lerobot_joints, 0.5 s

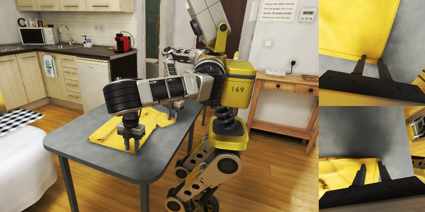R joints 90 34 -125 141 -119 68 42, 221 -124 16, 0 0 -100, -94 34 0, 34. L joints 96 51 -125 123 -104 63 -21, 337 205 16, 0 0 -100, -100 10 0, 35. Torso joints 377. Base. Camera 45 860 545, 23 -88 -41, -97 -26 2
{"right_j1.pos": 89.8, "right_j2.pos": 34.0, "right_j3.pos": -125.4, "right_j4.pos": 140.7, "right_j5.pos": -118.8, "right_j6.pos": 68.5, "right_j7.pos": 42.0, "right_grip.pos": 31, "left_j1.pos": 96.0, "left_j2.pos": 51.1, "left_j3.pos": -124.9, "left_j4.pos": 123.0, "left_j5.pos": -104.0, "left_j6.pos": 63.0, "left_j7.pos": -21.4, "left_grip.pos": 31, "t1.pos": 377.4, "forward.pos": 0.0, "left.pos": 0.0, "turn_left.pos": 0.0}

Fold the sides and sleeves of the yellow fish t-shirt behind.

{"right_j1.pos": 89.2, "right_j2.pos": 33.8, "right_j3.pos": -125.7, "right_j4.pos": 140.1, "right_j5.pos": -119.5, "right_j6.pos": 68.3, "right_j7.pos": 41.9, "right_grip.pos": 31, "left_j1.pos": 95.3, "left_j2.pos": 50.8, "left_j3.pos": -125.0, "left_j4.pos": 122.4, "left_j5.pos": -104.5, "left_j6.pos": 62.6, "left_j7.pos": -21.4, "left_grip.pos": 31, "t1.pos": 376.8, "forward.pos": -0.1, "left.pos": 0.0, "turn_left.pos": 0.0}
